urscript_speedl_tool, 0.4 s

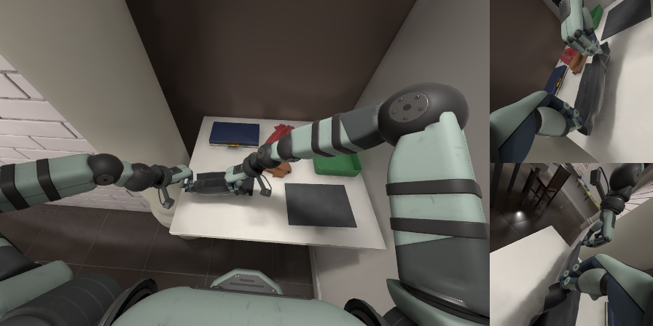R -31 567 299, 0 100 -1, -99 0 11, 0, tips 16 39 105, 22 46 107, 5 38 104, -9 36 47. L -194 568 307, 0 100 0, -58 0 -82, 0, tips 12 -36 105, 21 -41 105, 5 -39 105, -8 -36 47. Base. Head 5 54. Camera 669, 0 81 58, 100 0 0

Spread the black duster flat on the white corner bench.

speedl(in_tool([0.068, -0.001, 0.060, -0.02, 0.00, -0.03]), a=5) # right
rq_move(255) # right
set_thumb([0.000, 0.000, 0.000]) # right
set_index([0.000, 0.000, 0.000]) # right
set_middle([0.000, 0.000, 0.000]) # right
set_ring([0.000, 0.000, 0.000]) # right
speedl(in_tool([0.034, 0.056, 0.060, 0.00, 0.00, -0.01]), a=5) # left
rq_move(255) # left
set_thumb([0.000, 0.000, 0.000]) # left
set_index([0.000, 0.000, 0.000]) # left
set_middle([0.000, 0.000, 0.000]) # left
set_ring([0.000, 0.000, 0.000]) # left
set_base([0.000, 0.000, 0.000])
set_head([0.00, 0.00])
